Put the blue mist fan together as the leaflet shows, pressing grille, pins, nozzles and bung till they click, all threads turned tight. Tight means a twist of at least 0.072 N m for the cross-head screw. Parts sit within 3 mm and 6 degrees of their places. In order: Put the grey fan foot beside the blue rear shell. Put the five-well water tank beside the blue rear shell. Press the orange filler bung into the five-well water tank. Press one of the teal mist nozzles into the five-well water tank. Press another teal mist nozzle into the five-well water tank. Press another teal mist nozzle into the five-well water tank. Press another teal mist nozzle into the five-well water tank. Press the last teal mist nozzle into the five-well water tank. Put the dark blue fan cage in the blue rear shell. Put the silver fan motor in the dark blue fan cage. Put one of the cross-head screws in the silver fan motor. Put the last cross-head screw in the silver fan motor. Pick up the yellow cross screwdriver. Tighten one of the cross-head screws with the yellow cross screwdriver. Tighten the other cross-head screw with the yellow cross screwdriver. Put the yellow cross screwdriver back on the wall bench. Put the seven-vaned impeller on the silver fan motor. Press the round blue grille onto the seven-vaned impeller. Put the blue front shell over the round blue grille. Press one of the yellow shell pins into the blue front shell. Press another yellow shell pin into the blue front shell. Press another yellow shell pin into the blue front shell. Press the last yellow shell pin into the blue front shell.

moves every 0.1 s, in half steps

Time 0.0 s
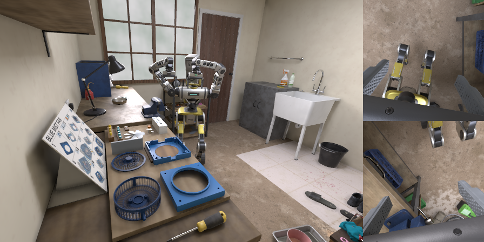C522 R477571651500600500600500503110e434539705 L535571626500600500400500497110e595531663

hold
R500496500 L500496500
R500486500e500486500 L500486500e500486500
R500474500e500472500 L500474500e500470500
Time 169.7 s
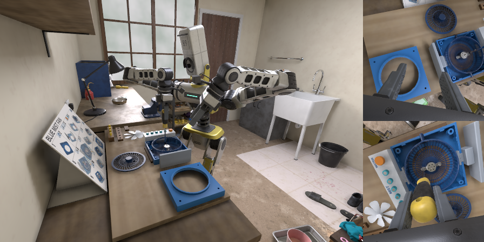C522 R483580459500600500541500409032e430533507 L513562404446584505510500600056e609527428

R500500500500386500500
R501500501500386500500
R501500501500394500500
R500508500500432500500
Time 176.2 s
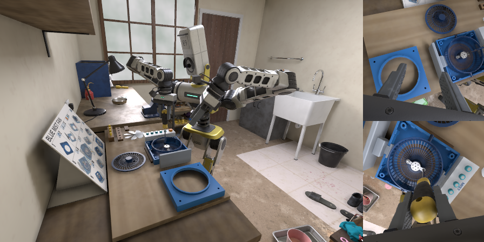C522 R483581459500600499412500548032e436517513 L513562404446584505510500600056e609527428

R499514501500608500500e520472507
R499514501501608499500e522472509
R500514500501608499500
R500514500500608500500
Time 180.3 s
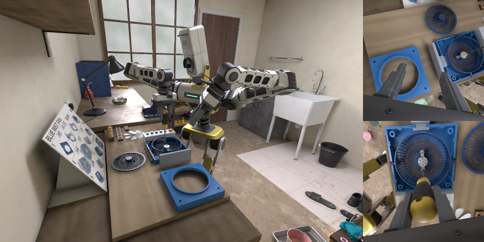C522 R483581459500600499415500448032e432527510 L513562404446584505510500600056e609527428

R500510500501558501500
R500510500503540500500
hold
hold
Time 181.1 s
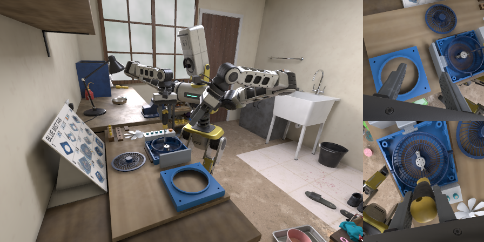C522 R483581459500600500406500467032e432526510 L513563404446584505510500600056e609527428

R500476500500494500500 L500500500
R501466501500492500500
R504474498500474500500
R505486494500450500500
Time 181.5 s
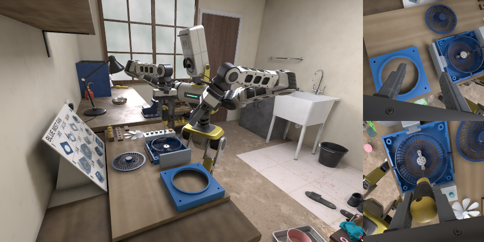C522 R483575459500600499410500457032e433524510 L513563404446584505510500600056e609527428

R505496488501422501500e503512484
R508500485500400500500e503520479
R506500484500390500500e501526477
R506500484500388500500e504526477
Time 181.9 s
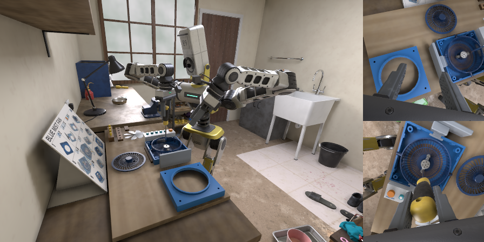C522 R485575456500600500458500409032e434529506 L513563404446584505510500600056e609527428

R509500484500388500500e506524478
R509500484500388500500e506524478
R508500485500386500500e507522480
R505500486500386500500
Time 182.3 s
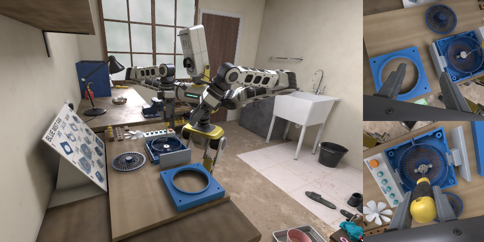C522 R486575452500600500540500408032e435534501 L513563404446584505510500600056e609527428

R508500485500388500500e511504488
R508500485500388500500e511496491
R506500487500388500500e511504488
R506502487500390500500e511500491
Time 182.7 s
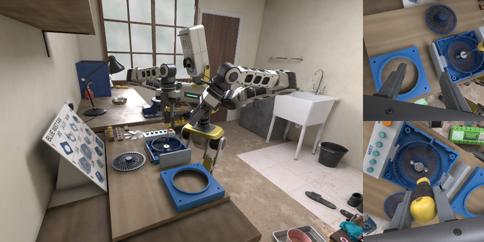C522 R488575449501600500595499469032e437535499 L513563404446584505510500600056e609527428

R505502488500402500500e509498492
R504502490499420501500e507504493
R502514494500450500500e501512493
R501522499500478500500
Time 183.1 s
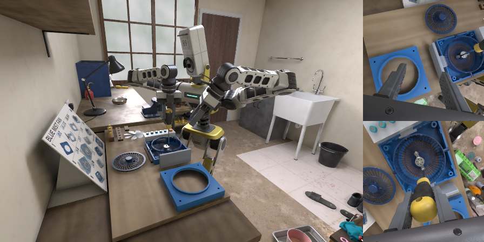C522 R489576447500600500597500526032e439536497 L513563404446584505510500600056e609527428

R500516500
hold
hold
R499502499
R499508499
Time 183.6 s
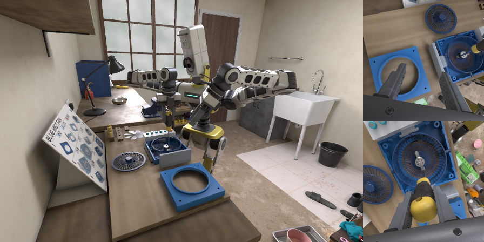C522 R489578447500600500596500529032e438537497 L513563404446584505510500600056e609527428

R500514497
R501514499500508500500
R500512500500550500500
R500512500500594500500
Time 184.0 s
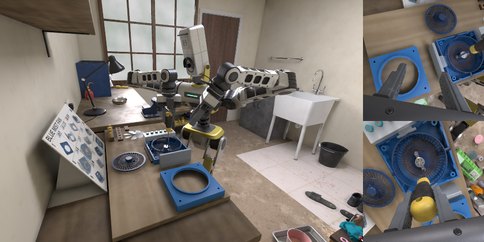C522 R489580447500600500599500514032e438537497 L513562404446584505510500600056e609527428

R500512497501616499500
R500512497501620499500e502482507
R501512499500620500500e503478508
R500512500500620500500e503480508
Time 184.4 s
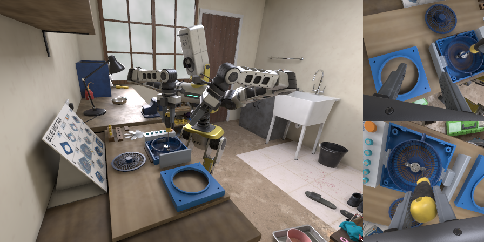C522 R489580446500600500581500442032e439533498 L513563404446584505510500600056e609527428

R499512499500620500500e503480508
R499512499500620500500e505480507
R499512499500620500500e507480507
R499512499500620500500e509478508
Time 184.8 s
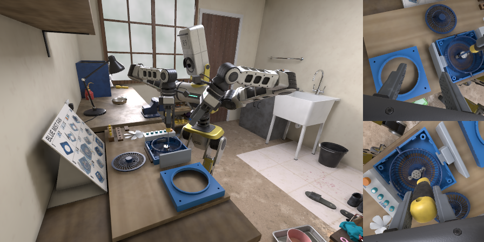C522 R489580446500600500495500400032e440528500 L513563404446584505510500600056e609527428

R499512499500620500500e509476508
R499512499500620500500
R500512500501620501500
R500512500501622501500
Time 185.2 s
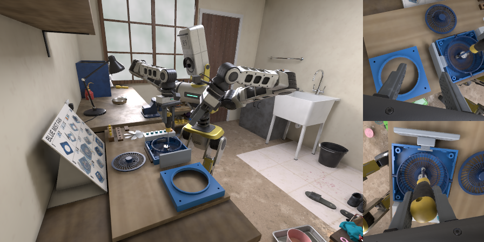C522 R488580446500600500420500441032e443522502 L513563404446584505510500600056e609527428

R499512501500622500500e518470510
R499512501500620500500
R499512501501620501500
R499512501501620501500
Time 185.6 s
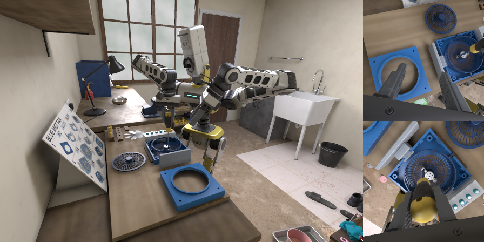C522 R488580446500600500403500526032e446516504 L513563404446584505510500600056e609527428

R499512501501620501500
R499512501501620501500e532468509
R500512503501620501500e535466509
R500512503501620501500e537468509
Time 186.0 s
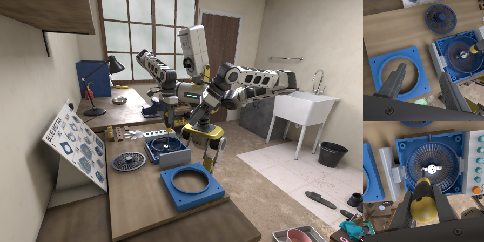C522 R488580446500600500459500591032e452509507 L513562404446584505510500600056e609527428

R501512501500620500500
R501512501500612500500
R500504500501572501500
R500496500501520499500
